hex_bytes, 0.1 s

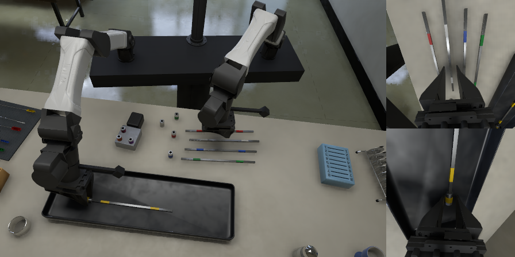R -253 726 242, -12 94 -33, -9 -34 -94, 26. L 164 690 467, 0 100 -1, 2 -1 -100, 25. Camera 747, 6 82 57, 100 -7 0

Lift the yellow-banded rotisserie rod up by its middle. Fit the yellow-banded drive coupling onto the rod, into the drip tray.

8027F67FE80C7FF803A7A800800800800800800AA4
